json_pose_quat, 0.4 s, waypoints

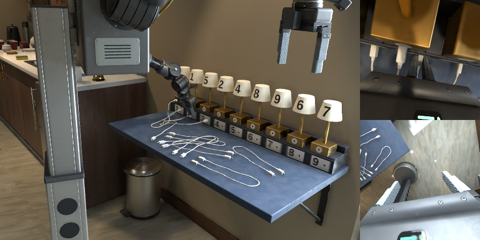R 415 -435 492, 0 0 -100, 0 -100 0, 110. L 578 550 39, 42 15 -90, 34 -94 0, 12. Base. Camera -111 -1039 604, 34 88 -33, 94 -35 3
{"right": {"position": [0.415, -0.435, 0.492], "rotation": [0.001, -1.000, 0.000, -0.001], "gripper": 0.110}, "left": {"position": [0.578, 0.550, 0.039], "rotation": [0.040, -0.959, -0.167, -0.226], "gripper": 0.012}, "base": [0.000, 0.000, 0.000]}

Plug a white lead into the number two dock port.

{"right": {"position": [0.418, -0.434, 0.491], "rotation": [0.000, -1.000, 0.000, 0.000]}, "left": {"position": [0.577, 0.549, 0.039], "rotation": [0.042, -0.958, -0.166, -0.231], "gripper": 0.023}}
